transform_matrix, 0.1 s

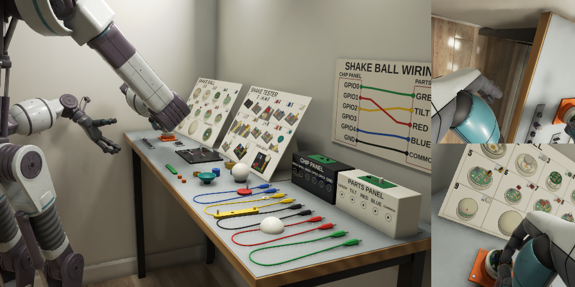R 696 -210 45, 14 -6 -99, 51 -85 12, 0, tips 24 43 134, 28 68 137, 9 55 84. L 582 -16 33, -6 -99 -10, -24 -9 97, 119, tips 22 14 152, 30 -130 154, 6 -130 154. Base. Camera -1018 -940 424, 94 27 -23, 27 -96 0
right matrix: 0.848 0.511 0.138 0.696 0.523 -0.850 -0.061 -0.210 0.087 0.124 -0.989 0.045; gripper: 0.000; thumb: 0.024 0.043 0.134; index: 0.028 0.068 0.137; middle: 0.009 0.055 0.084
left matrix: 0.968 -0.245 -0.061 0.582 -0.084 -0.085 -0.993 -0.016 0.238 0.966 -0.103 0.033; gripper: 0.119; thumb: 0.022 0.014 0.152; index: 0.030 -0.130 0.154; middle: 0.006 -0.130 0.154
base: 0.000 0.000 0.000

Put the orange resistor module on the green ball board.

right matrix: 0.848 0.512 0.137 0.696 0.523 -0.850 -0.060 -0.210 0.086 0.123 -0.989 0.047; thumb: 0.025 0.048 0.132; index: 0.028 0.063 0.134
left matrix: 0.968 -0.245 -0.061 0.582 -0.084 -0.085 -0.993 -0.017 0.238 0.966 -0.103 0.033
